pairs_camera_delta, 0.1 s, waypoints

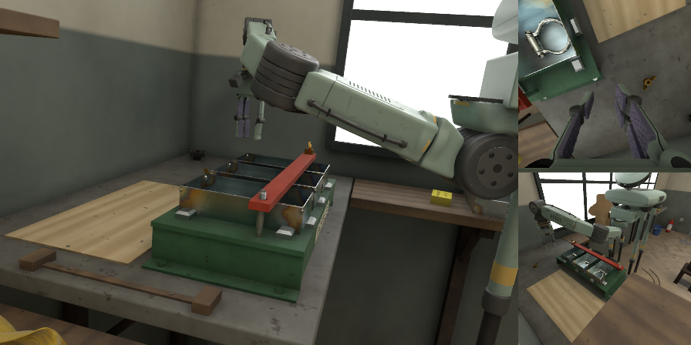R -24 -104 1053, -8 97 22, -80 -20 57, 36. Base. Camera 289, 9 -97 -23

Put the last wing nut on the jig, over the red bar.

position x=-81 y=+12 z=+77 rotation rx=-2.1 ry=+24.5 rz=+6.6 | base forward=+0 left=+0 turn_left=+0.0
